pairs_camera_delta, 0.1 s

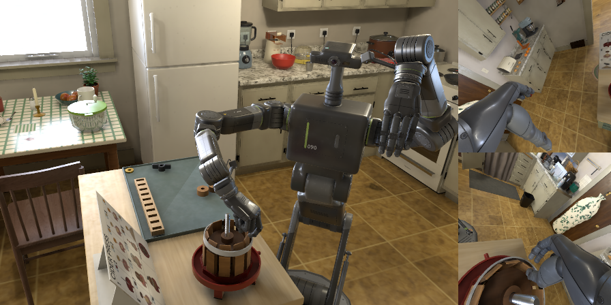R 53 240 1240, -3 89 46, 92 20 -33, 18, tips 15 30 124, 24 63 126, 6 64 125, -10 40 66, -21 39 59. L 378 -30 965, -3 89 46, 40 -42 82, 96, tips 15 12 123, 21 -106 124, 4 -106 125, -13 -107 122, -28 -104 102. Base. Camera 999, 3 -89 -46

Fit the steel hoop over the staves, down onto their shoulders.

R: position x=+0 y=-3 z=-1 rotation rx=+0.1 ry=+0.0 rz=+0.0 grip=+1 thumb thumb_x=+0 thumb_y=+0 thumb_z=+0 index index_x=+0 index_y=+0 index_z=+0 middle middle_x=+0 middle_y=+0 middle_z=+0 ring ring_x=+0 ring_y=+0 ring_z=+0 little little_x=+0 little_y=+0 little_z=+0 | L: position x=+0 y=+0 z=+0 | base forward=+0 left=+0 turn_left=+0.0
